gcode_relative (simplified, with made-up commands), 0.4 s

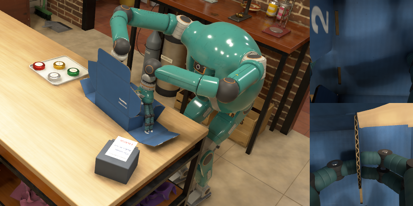R 632 -124 833, 29 0 -96, 2 -100 1, 0, tips 0 -10 129, 12 5 129, -12 5 131. L 593 69 818, 18 2 -98, 0 -100 -2, 126, tips 0 75 146, 12 -74 146, -12 -74 147. Base. Camera 1459 979 1716, -61 -58 -54, -75 64 15

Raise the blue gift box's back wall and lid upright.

T1 G91 G1 X-1.2 Y-0.2 Z-1.1 A0.1 B0.1 C-0.1 S0.0
T2 G91 G1 X0.4 Y0.3 Z29.7 A-3.9 B-0.3 C-0.2 S126.1
T2 M100 (thumb) 0.0 2.3 -1.5
M100 (base) -0.1 -0.1 -0.1
